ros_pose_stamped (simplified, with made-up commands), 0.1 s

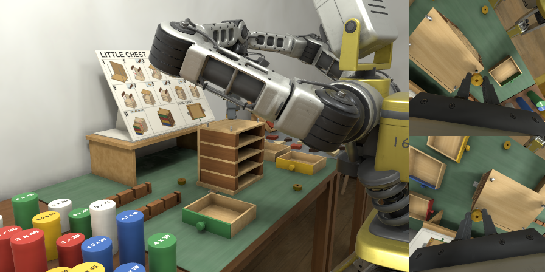R 429 -88 224, 0 0 -100, -63 78 0, 23. L 349 65 228, 0 1 -100, -62 78 1, 25. Base. Camera -141 825 383, 59 -77 -23, -79 -61 0
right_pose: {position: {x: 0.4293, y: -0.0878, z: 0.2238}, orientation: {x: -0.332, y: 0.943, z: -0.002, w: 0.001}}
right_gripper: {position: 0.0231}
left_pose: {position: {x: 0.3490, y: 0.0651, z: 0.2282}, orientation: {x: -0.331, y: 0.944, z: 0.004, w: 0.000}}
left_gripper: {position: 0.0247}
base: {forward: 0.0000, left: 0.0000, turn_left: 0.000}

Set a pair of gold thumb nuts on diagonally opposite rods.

right_pose: {position: {x: 0.4292, y: -0.0875, z: 0.2242}, orientation: {x: -0.332, y: 0.943, z: -0.002, w: 0.001}}
right_gripper: {position: 0.0000}
left_pose: {position: {x: 0.3482, y: 0.0637, z: 0.2250}, orientation: {x: -0.330, y: 0.944, z: 0.003, w: -0.001}}
left_gripper: {position: 0.0148}
